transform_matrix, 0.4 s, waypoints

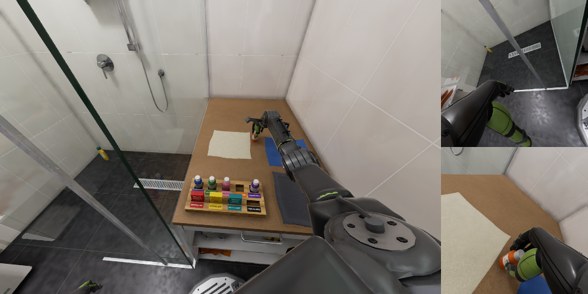R 645 -555 876, 8 -1 -100, 90 -43 8, 26, tips 16 25 124, 21 66 125, 4 68 126, -12 61 122, -28 63 109. L 281 320 724, -17 1 -98, -98 0 17, 96, tips 15 12 123, 21 -106 124, 4 -106 125, -13 -107 122, -28 -104 102. Base. Head -27 42. Camera 96 -39 1421, 66 -34 -67, -45 -89 0
right matrix: 0.430 0.899 0.083 0.645 0.902 -0.431 -0.006 -0.555 0.031 0.077 -0.997 0.876; gripper: 0.026; thumb: 0.016 0.025 0.124; index: 0.021 0.066 0.125; middle: 0.004 0.068 0.126; ring: -0.012 0.061 0.122; little: -0.028 0.063 0.109
left matrix: -0.001 -0.985 -0.173 0.281 -1.000 0.000 0.005 0.320 -0.005 0.173 -0.985 0.724; gripper: 0.096; thumb: 0.015 0.012 0.123; index: 0.021 -0.106 0.124; middle: 0.004 -0.106 0.125; ring: -0.013 -0.107 0.122; little: -0.028 -0.104 0.102
base: 0.000 0.000 0.000
head: -0.471 0.732

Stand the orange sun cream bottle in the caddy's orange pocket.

right matrix: 0.430 0.899 0.082 0.644 0.902 -0.431 -0.005 -0.555 0.031 0.077 -0.997 0.894; gripper: 0.012; thumb: 0.015 0.033 0.122; index: 0.021 0.063 0.125; middle: 0.004 0.064 0.126; ring: -0.013 0.060 0.122
left matrix: -0.001 -0.986 -0.169 0.281 -1.000 0.000 0.003 0.320 -0.003 0.169 -0.986 0.724
head: -0.474 0.730
